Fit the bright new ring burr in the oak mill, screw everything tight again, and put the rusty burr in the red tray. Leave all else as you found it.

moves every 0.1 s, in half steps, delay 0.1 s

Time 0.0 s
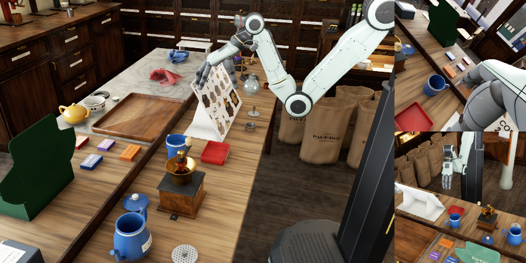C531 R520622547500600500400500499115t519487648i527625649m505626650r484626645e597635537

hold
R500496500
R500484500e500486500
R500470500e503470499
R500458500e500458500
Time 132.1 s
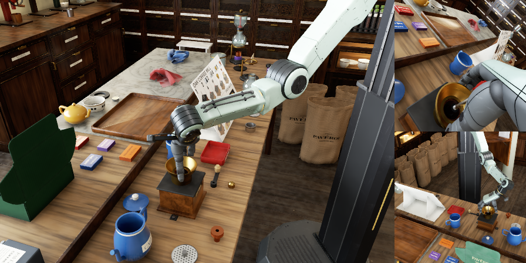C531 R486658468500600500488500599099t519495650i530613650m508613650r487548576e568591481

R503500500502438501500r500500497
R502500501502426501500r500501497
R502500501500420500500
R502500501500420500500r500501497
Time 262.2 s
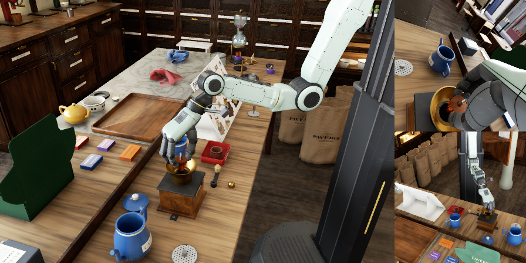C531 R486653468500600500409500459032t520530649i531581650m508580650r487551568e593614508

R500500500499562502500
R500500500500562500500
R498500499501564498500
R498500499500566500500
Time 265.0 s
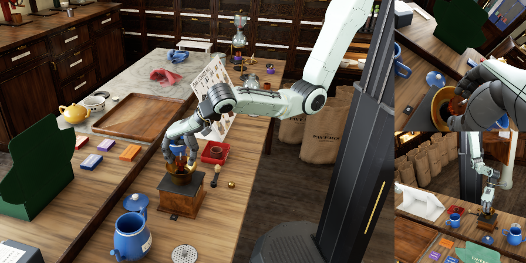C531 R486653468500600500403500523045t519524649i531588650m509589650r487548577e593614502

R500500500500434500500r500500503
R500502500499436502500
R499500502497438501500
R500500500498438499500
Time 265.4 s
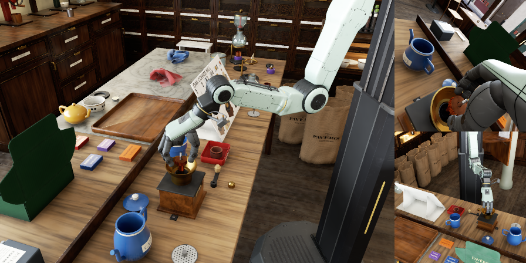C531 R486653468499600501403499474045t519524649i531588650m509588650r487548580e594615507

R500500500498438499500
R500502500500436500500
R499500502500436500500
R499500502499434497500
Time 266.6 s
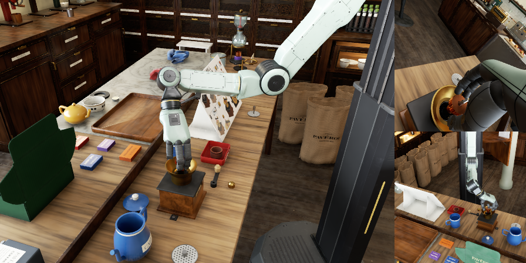C531 R486653468499600500534500406045t519524649i531588650m509588650r487548580e557595507

R500498500501442498500
R501496498500472500500
hold
hold
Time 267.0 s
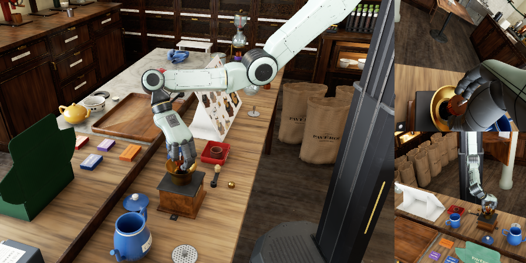C531 R486653468499600500558500418045t519524649i531588650m509588650r487548580e549588504

hold
Rt500504500i500496500m500496500
R497502501501502498500t500505500i500495500m500495500
Rt500505500i500495500m500495500
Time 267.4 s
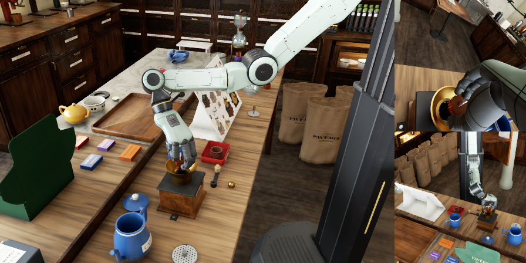C531 R486653468500600500557500418039t519527649i531585650m509585650r487548580e549588504

R500500500500502500500t500504500i500495500m500495500
Rt500504500i500495500m500495500
Rt500500499i499499500m500499500
Rt501506498i499498499m500497498r500501499
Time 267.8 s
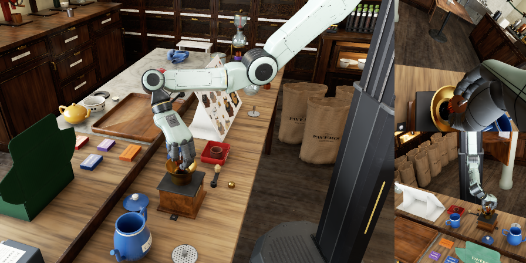C531 R486653468499600500556500417034t519529649i531582650m509582651r487548580e549588504

R500500500500502500500t501512497i499495498m499495497r500500496
Rt501516497i499493498m499493497
R502498501500506500500r500500496
R502498501500532500500r500500497
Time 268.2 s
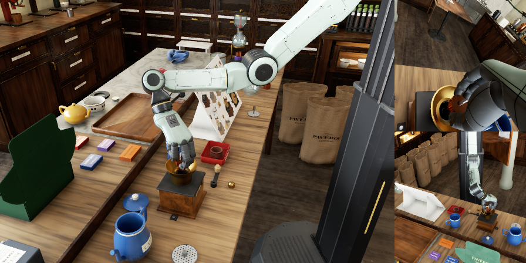C531 R486653468500600500554500416032t519531648i531581650m508581649r487548576e550589505

R500498500500558500500r500500497
R500498500499574502500r500500497
R500500500499582502500r500501497
R500500500499582502500
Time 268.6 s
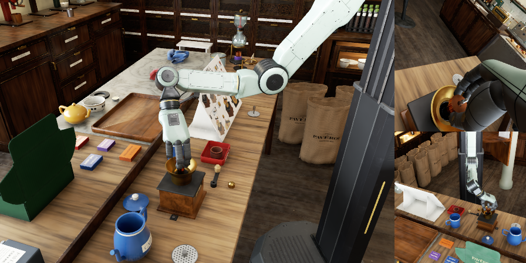C531 R486653468500600500505501400031t519531648i531582650m508581649r487549572e565601509

R501500498497582501500i499493499r500501497
R501500498498580499500
R500500500500576500500
R498500499499572502500i499493498r500501498
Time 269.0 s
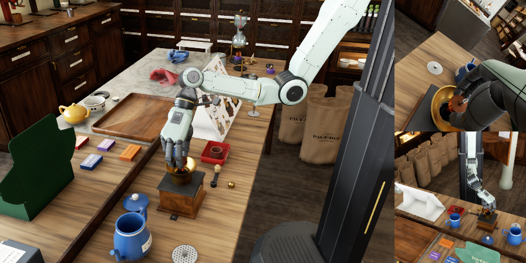C531 R486653468500600500447500415031t519531648i531581650m508581649r487549569e582610510

R499500497499568502500
R498500499500564500500
R498500499502564501500m500495499r500502499
R498500499502564501500
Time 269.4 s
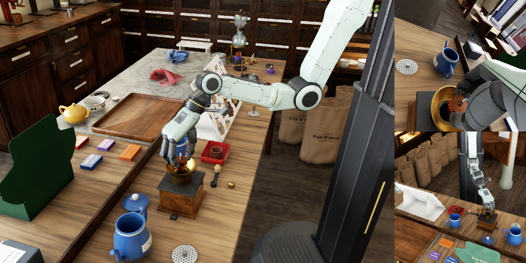C531 R486653468500600500413500451031t519530648i531581650m508581649r487551568e592614508

R498500499500562500500
R498500499500562500500
R498500499502562501500
R498500499502564501500
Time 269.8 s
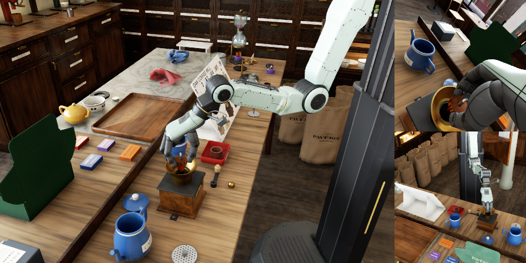C531 R486653468499600499400499497031t518530648i531581650m508581649r487552567e595615505

R498500499500566500500
R498500499501568498500
R497500501501570498500
R497500501501574498500
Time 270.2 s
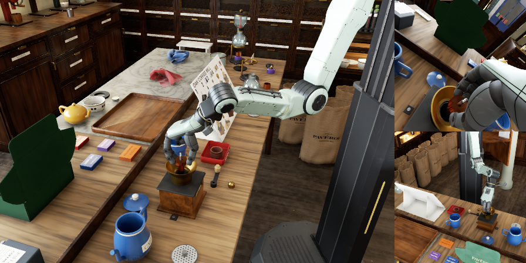C531 R486653468499600499411500546031t518530648i531581650m508581649r487552567e590612499

R497500501501580498500
R497500501501584498500t504515497
R497500501502584497500
R497500501502582497500
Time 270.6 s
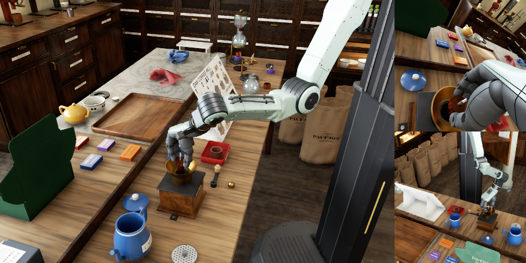C531 R486653468498600499454500589031t518530648i531580650m508580649r487552567e578605489

R497500501501562498500
R499500502501530498500
hold
hold
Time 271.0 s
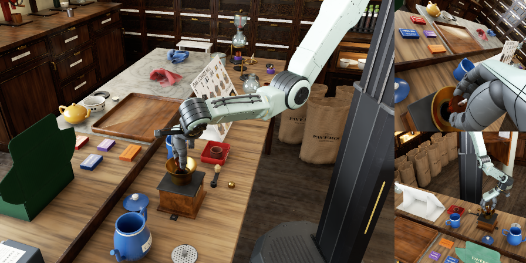C531 R486653468498600500481500598031t518530648i531580650m507581649r487552567e570599484

Rt503511498i499495499m500496499
Rt501504500i500498500m500499500
Rt499500500i500501500m500501500
R499500502499494497500t500499500
R499500502501464498500i500501500m500501500
R500502500501434498500t501500500i500501500m500501500
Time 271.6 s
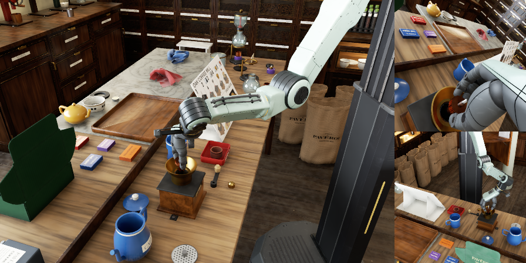C531 R486653468499600499476500597035t517528649i531581650m507582650r487552567e573601486

R503502499501420498500t500498500i500504500m500503500
R503500502500416500500t500496499i500506500m500505500r500498504
R502500504500418500500t501496499r500497507
R501502503500420500500t501498500m501503500r500497508
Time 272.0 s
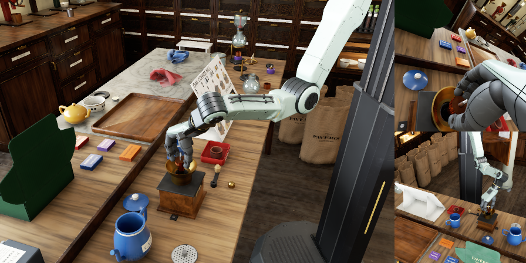C531 R486653468500600500426500567042t518525649i531586650m507586650r487551569e586610496

R500502500500424500500r500498508
R500502500500428500500
R502502501500432500500r500500504
R502502501499434502500
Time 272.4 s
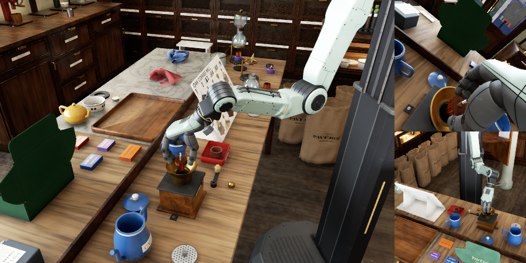C531 R486653468500600500401500511045t519524649i531588650m508588650r487548578e594614503

R502502501500436500500
R500500500500436500500
R500502500498438499500
R500502500498440499500
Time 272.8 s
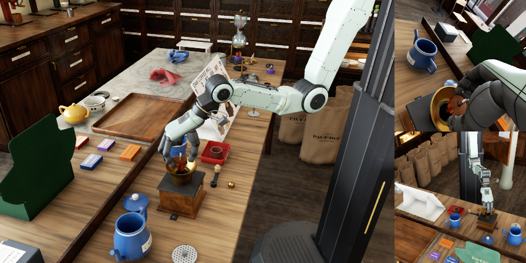C531 R486653468499600501405499469045t519524649i531588650m508588650r487549579e594614508

R500502500500438500500
R500500500500436500500
R500500500499434497500
R500500500499430497500
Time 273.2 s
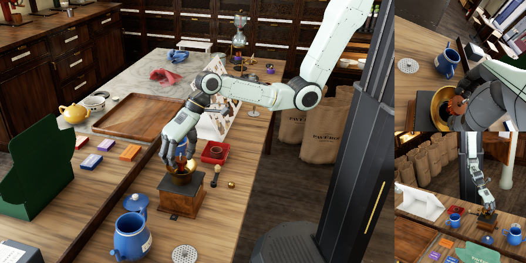C531 R486653468499600501430499429045t519524649i531588650m508588650r487549579e586612509

R499500502499428497500
R499500502501424498500
R500500500501420498500
R500500500499418497500
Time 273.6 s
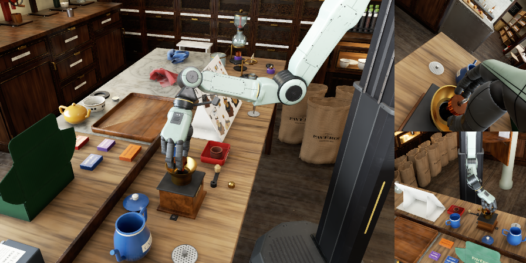C531 R486653468499600500486500401045t519524649i531588650m508588650r487549579e571605510

R500500500499416497500
R500498500501418498500
R501498498501422498500
R501498498501440498500
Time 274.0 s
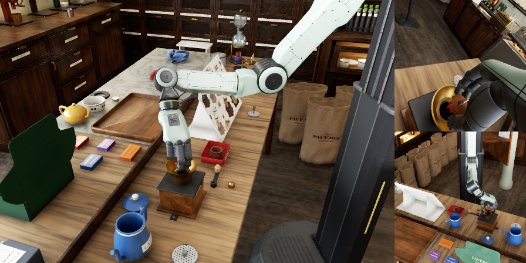C531 R486654468499600500546500411045t519524649i531588650m508588650r487549579e553592506

R500498500501470498500
R502498501
hold
hold
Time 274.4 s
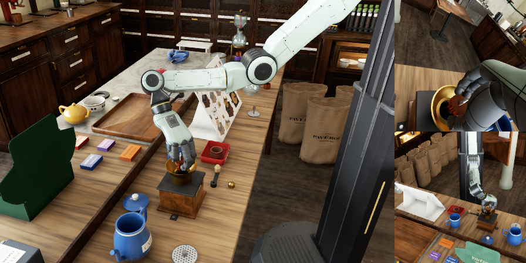C531 R486653468500600500558500418045t519524649i531588650m508588650r487549579e549588504

Rt501504500i500497500m500497500
R498500499500502500500t501506500i500495500m500495500
Rm500495500
Rt500505500i500495500m500495500
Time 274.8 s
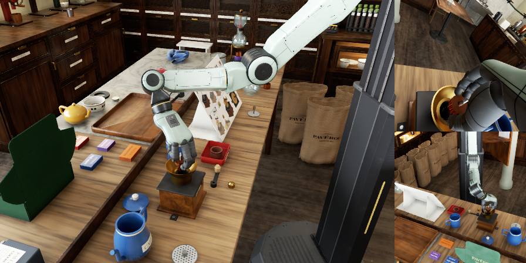C531 R486653468500600500557500418036t520528649i531584650m508584650r487549579e549588504

Rt500504500i500495500m500495500
R500500500500502500500t500499500i499500500m500498500
Rt500505499i499498500m500498499r500500499
Rt501512497i499496499m500496498r500500497
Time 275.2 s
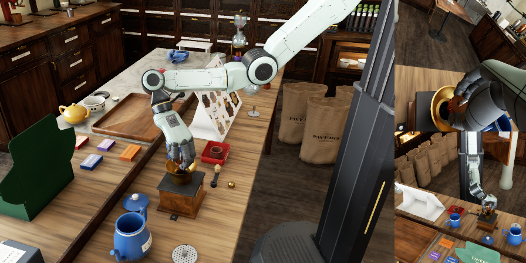C531 R486653468500600500556500417034t519529649i531583650m508582650r487549579e549588504

Rt501517496i499493498m499494497r500500496
R500500500500506500500
R500500500500532500500i499492498m500492498r500500497
R500500500500560500500r500500497
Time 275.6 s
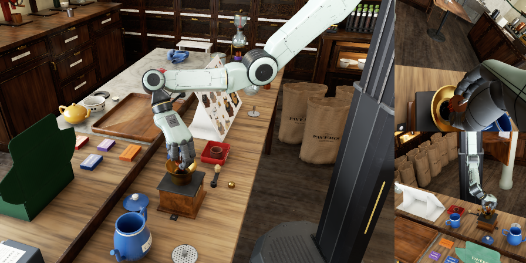C531 R486653468500600500547500412031t519531648i531582650m508581649r487549575e552591506

R500500500499576502500r500500497
R502500501499582502500r500501497
R500500500500582500500r500501497
R500500500500582500500
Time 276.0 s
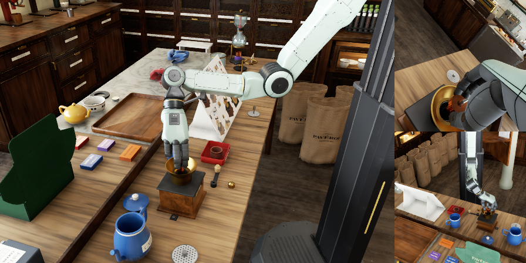C531 R486653468500600500489500401031t519531648i531582650m508581650r487550571e569604509

R501500498499580502500r500501497
R501500498499576502500
R500500500500572500500
R500500500500568500500t502516496r500501498
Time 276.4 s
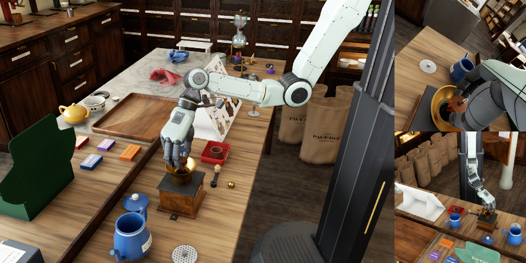C531 R486653468500600500431500427031t519531649i531581650m508581650r487551568e585612510

R500500500500566500500
R498500499501564503500
R498500499501562503500
R498500499500562500500
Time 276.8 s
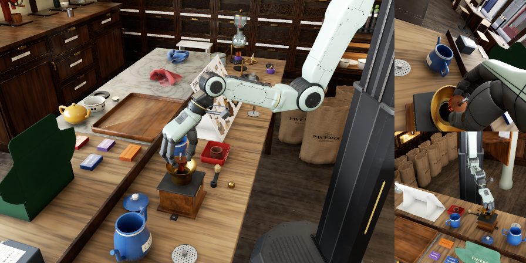C531 R486653468499600500405499468031t520530649i531581650m508580650r487551567e593614508

R498500499500562500500
R498500499500564500500
R498500499500564500500
R498500499500566500500
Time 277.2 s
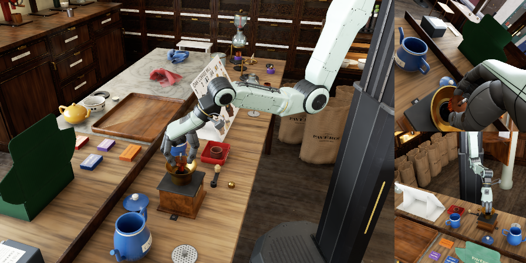C531 R486653468499600499400499509031t520530649i531581650m508580650r487551567e594614504

R498500499501568498500
R498500499501570498500
R498500499501574498500
R498500499501578498500
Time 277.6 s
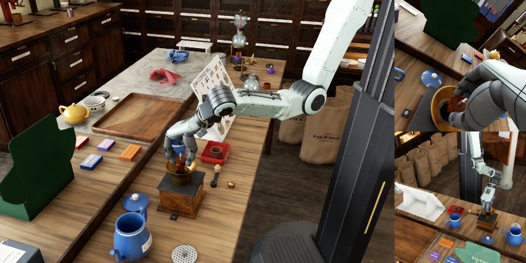C531 R486653468499600499419500559031t519530649i531581650m508580650r487551567e588611497

R497500501501582498500
R497500501501584498500
R497500501501584498500
R497500501499564497500
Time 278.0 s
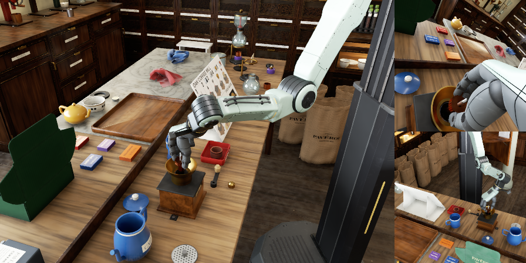C531 R486653468498600500469500595031t518530648i531581650m508580650r487551567e574602486

R497500501499530497500
hold
Rt505516497
hold
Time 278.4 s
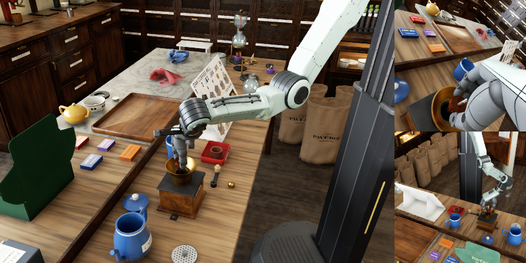C531 R486653468498600500482500598031t518530648i531581650m508580650r487551567e570599484

Rt502508499i500497500m500497499
Rt499500500i500499500m500500501
Rt499500500i500501500m500501500
Rt500500499
R500502500501480498500t500500499i500502499m500501499
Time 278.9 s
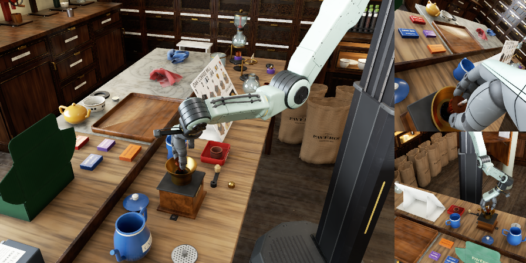C531 R486653468499600500481500598034t517528649i531581650m508582650r487551567e570599484

R500502500501448498500t501499500i500502500m500501500
R502500501501426498500t501496500i500505500m500505500r500500501
R503498502500418500500t501495500i500505500m500507499r500498506
R503500502500416500500t501495500i500504500m500505500r500497509
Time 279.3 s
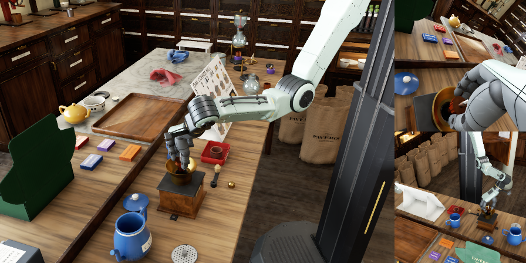C531 R486653468500600500444500583040t518525649i531585650m508585650r487551567e581607491

R502502501500418500500t501499500r500498509
R500502500499422502500t501501500r500499507
R500502500499428502500
R500500500500432500500
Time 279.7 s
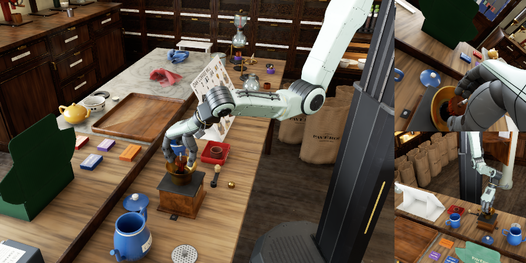C531 R486653468500600500407499536046t519523648i531587650m508589650r487548578e592613501

R500500500500434500500r500500501
R502502501497436501500
R500502500497436501500
R499500502498436499500
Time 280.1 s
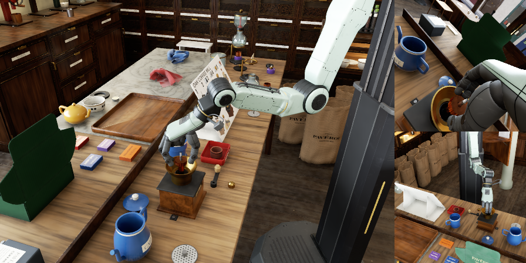C531 R486653468499600500401499487045t519524648i531587650m508589650r487548579e595615506

R499500502500438500500
R500500500500438500500
R500500500498436499500
R499500502499436497500
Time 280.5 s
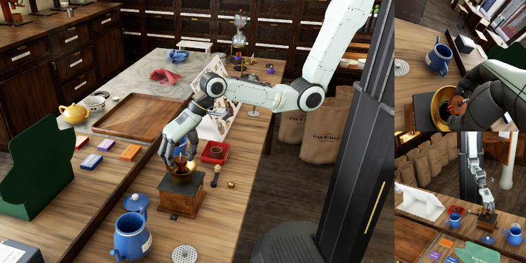C531 R486653468499600501418499442045t519524648i531587650m508589650r487548579e590613509

R499502502499432497500
R500500500498428499500
R500500500500426500500
R500500500501424498500
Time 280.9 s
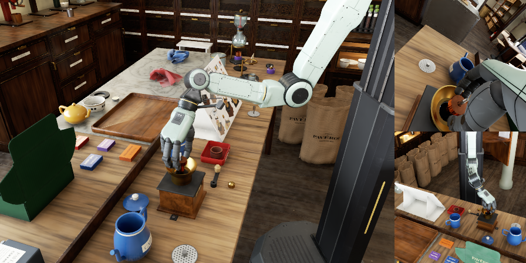C531 R486654468498600500465500406045t519524648i531587650m508589650r487548579e577608510

R500498500501420498500
R500498500501416498500
R500500500501418498500
R500498500501422498500
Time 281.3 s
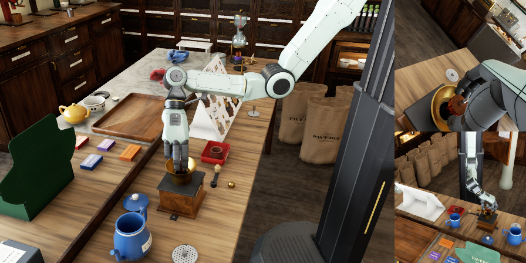C531 R486654468498600500526500403045t519524648i531587650m508589650r487548579e559597508

R500498500501430498500
R500498500501456498500
hold
hold
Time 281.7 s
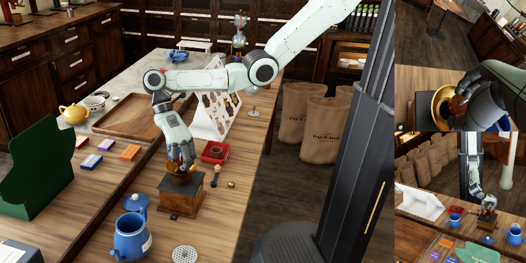C531 R486654468499600500557500418045t519524648i531587650m508589650r487548579e549588504

R502498501
Rt500501500i500499500m500498500
Rt500505500i500496500m500495500
Rm500495500
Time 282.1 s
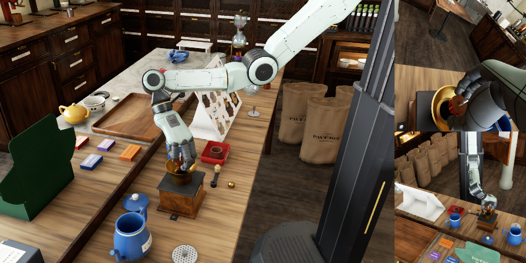C531 R486653468499600500557500418044t519524648i531587650m508588650r487548579e549588504

Ri500496500m500495500
R500500500500502500500t500503500i500496500m500495500
Rt500503500i500496500m500495500
Rt500502500i500499500m500498499
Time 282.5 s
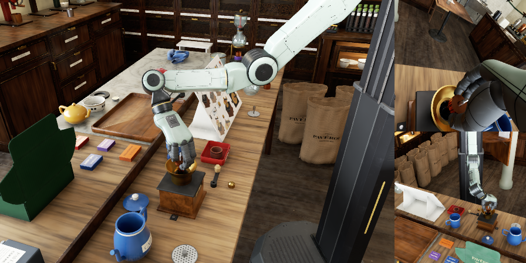C531 R486653468499600500556500417035t519528649i531583650m508582650r487548579e549588504

Rt501510498i499496499m500495498r500500498
R499500502500502500500t502518495i499493498m499492496r500500496
Rt502521494i499491497m499490496
R500500500500506500500t502521494i499489497m499489496r500500496
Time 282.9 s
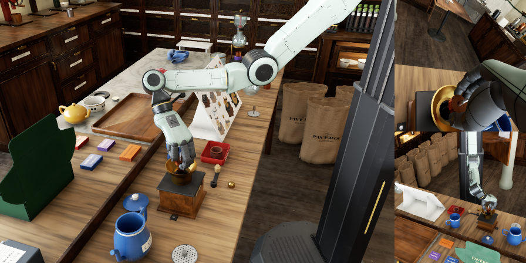C531 R486654468499600500555500417032t520531648i531582650m508581650r487548576e550589505

R500500500500532500500t502520495r500500497
R500498500500560500500r500500497
R502498501500574500500i498489498r500501497
R502500501499582502500
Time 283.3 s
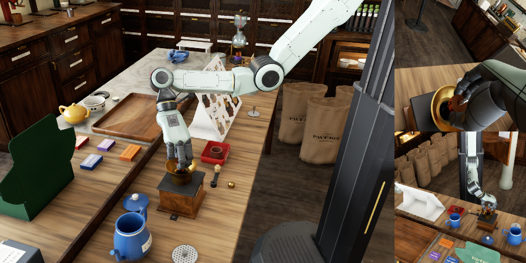C531 R486654468500600500512501401031t520531648i531582650m508581649r487549572e560598508

R500500500499584502500r500501497
R500500500499582502500
R500500500499578502500t501520495r500501497
R500500500499576502500
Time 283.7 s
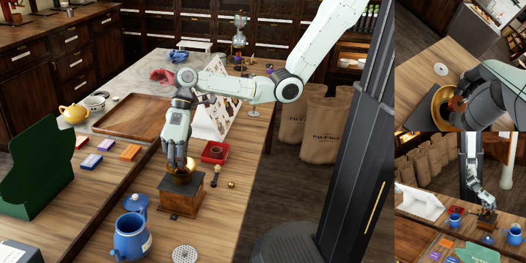C531 R486654468500600500459500409031t520531648i531582650m508580649r487550569e578609510

R500500500500572500500
R499500497500568500500m500490497r500502499
R498500499499566502500
R500500500499564502500
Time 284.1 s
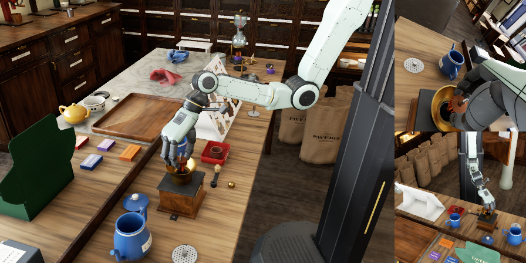C531 R486654468500600500419500442031t517530648i531580650m508581650r487552567e590613509

R500500500500564500500
R498500499500564500500
R498500499500562500500t505521494
R500500500500562500500
